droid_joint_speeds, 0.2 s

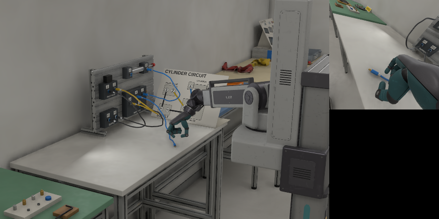R joints 36 76 59 40 -78 -74, 531 -191 29, -14 21 -97, 84 55 0, 10, tips 17 27 104, 18 68 105, 6 36 86, -8 31 78, -18 33 70. Torso joints 697. Base. Camera -450 1850 809, 44 -86 -27, -89 -46 0

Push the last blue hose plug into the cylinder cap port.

[-0.12, -0.10, -0.019, 0.04, 0.12, 0.04, 0.89, 0.000, 0.000, 0.000, 0.000, 0.000, 0.000, 0.000, 0.000, 0.000, 0.000, 0.000, 0.000, 0.000, 0.000, 0.000, 0.000, 0.000, 0.000, 0.00]
